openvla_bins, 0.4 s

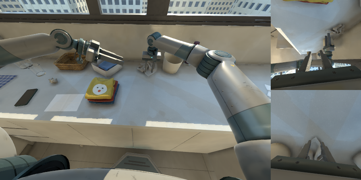R 113 -164 765, -1 55 84, -99 -9 5, 44. L -81 -164 504, 86 17 48, -22 -73 65, 37. Base. Head 6 48. Camera 519, 0 -67 -74

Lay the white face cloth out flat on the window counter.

125 136 146 119 131 125 87 128 128 128 128 128 128 73 128 128 128 128 128
